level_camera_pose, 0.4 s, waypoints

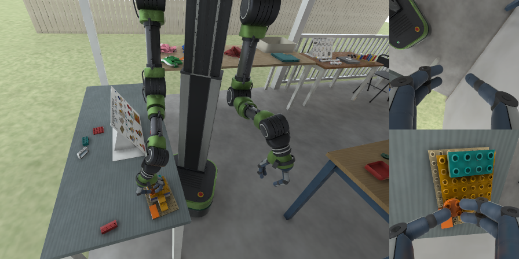R -133 805 479, 15 99 8, 88 -16 44, 12, tips 0 -13 127, 12 16 131, -12 16 132. L 350 609 443, 0 100 0, 67 0 -74, 38, tips 0 28 146, 12 -26 146, -12 -27 147. Base. Camera 879, 5 65 76, 100 -8 0
R467701370515599508588484544012t500500500i500500500m500500500 L588652361500600500567500426038t500500500i500500500m500500500 B500500500

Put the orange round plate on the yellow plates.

R467702370516598508588482544000t500512493i500490494m500489493 L587652361500600500567500426037t500499499i500501500m500501500
